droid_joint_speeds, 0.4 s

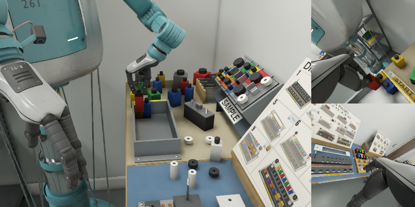R joints 31 26 -17 109 23 -93 23, 507 -253 272, 0 0 -100, 100 0 0, 96, tips 15 -12 123, 21 106 124, 4 106 125. L joints 13 45 -36 113 80 -96 -92, 231 212 127, -1 1 -100, 72 69 0, 2, tips 15 -35 124, 16 -59 125, 7 -45 63. Torso joints 503. Base. Camera 814 -390 512, -57 68 -46, 77 64 -1

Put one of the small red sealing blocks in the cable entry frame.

[0.00, 0.00, 0.00, 0.00, 0.00, 0.00, 0.00, 0.00, 0.000, 0.000, 0.000, 0.000, 0.000, 0.000, 0.000, 0.000, 0.000, -0.04, -0.08, -0.09, -0.27, -0.08, 0.10, -0.21, 1.00, 0.000, 0.000, 0.000, 0.000, 0.000, 0.000, 0.000, 0.000, 0.000, 0.000, 0.000, 0.000, 0.000]
